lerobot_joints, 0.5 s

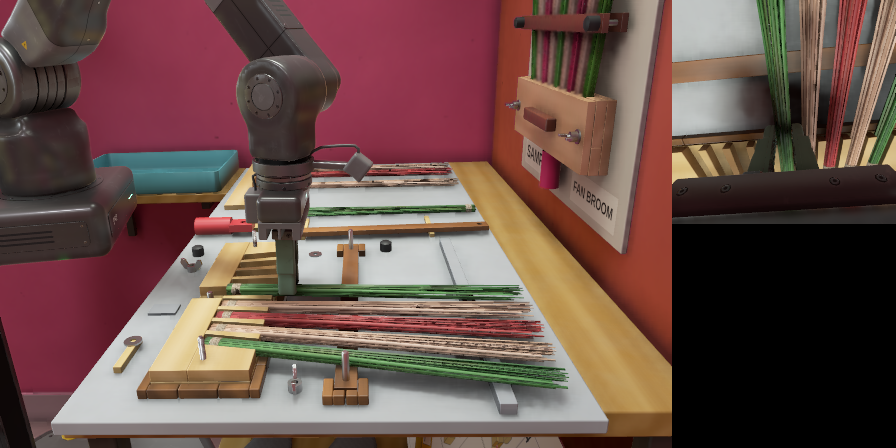R joints 35 53 87 -1 42 -23, 432 -348 56, -3 1 -100, -19 -98 0, 18. Torso joints 508. Base. Camera 406 -969 349, 13 93 -34, 99 -15 -4
{"j1.pos": 35.4, "j2.pos": 53.1, "j3.pos": 86.7, "j4.pos": -1.0, "j5.pos": 41.6, "j6.pos": -23.5, "grip.pos": 16, "t1.pos": 508.0, "forward.pos": 0.0, "left.pos": 0.0, "turn_left.pos": 0.0}

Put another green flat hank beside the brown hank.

{"j1.pos": 35.5, "j2.pos": 53.3, "j3.pos": 86.7, "j4.pos": -1.0, "j5.pos": 41.4, "j6.pos": -23.7, "grip.pos": 25, "t1.pos": 508.0, "forward.pos": 0.0, "left.pos": -0.1, "turn_left.pos": 0.0}
